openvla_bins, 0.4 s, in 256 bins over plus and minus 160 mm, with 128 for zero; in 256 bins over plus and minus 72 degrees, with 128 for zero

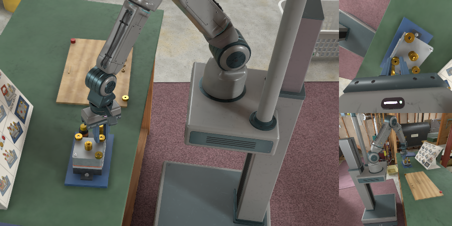R -212 73 1631, -8 73 68, -85 31 -44, 21. Base. Camera 1286, 8 -73 -68

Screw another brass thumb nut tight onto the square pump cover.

128 128 128 121 190 185 25 128 128 128
